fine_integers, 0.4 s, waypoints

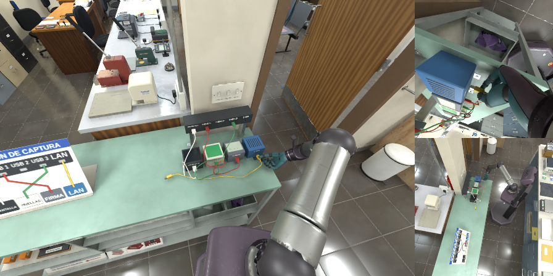R 566 -45 893, -7 100 -7, -1 -7 -100, 1, tips 16 35 124, 16 57 125, 7 45 63, -11 43 55, -22 42 51. Base. Camera 19 165 1685, 63 10 -77, 16 -99 0
56638,-4508,89285,-16420,-473,615,120,1574,3501,12428,1587,5732,12536,662,4510,6284,-1058,4342,5535,-2199,4203,5050,0,0,0

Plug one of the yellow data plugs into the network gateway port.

57210,-4259,89309,-16423,-478,604,0,1712,5134,11835,1900,4024,11830,635,4541,6227,-989,4360,5488,-2218,4203,5100,-11,1,0
